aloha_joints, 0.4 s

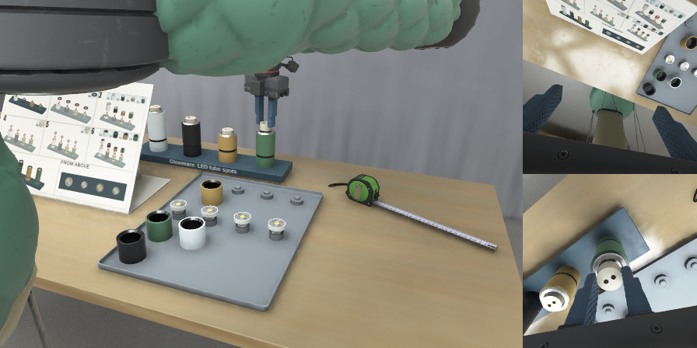R joints 85 36 -98 78 88 -78 73, 928 -237 150, 0 0 -100, -52 -85 0, 29. L joints 108 50 -88 122 -73 97 -107, 619 174 482, 0 0 -100, 0 -100 0, 110. Torso joints 814. Camera -150 -400 511, 89 14 -43, 16 -99 1
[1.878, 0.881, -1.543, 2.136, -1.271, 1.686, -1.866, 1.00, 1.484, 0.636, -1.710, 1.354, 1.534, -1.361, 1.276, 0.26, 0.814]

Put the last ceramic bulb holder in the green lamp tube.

[1.878, 0.881, -1.543, 2.136, -1.271, 1.686, -1.866, 1.00, 1.469, 0.632, -1.710, 1.345, 1.525, -1.349, 1.274, 0.16, 0.814]
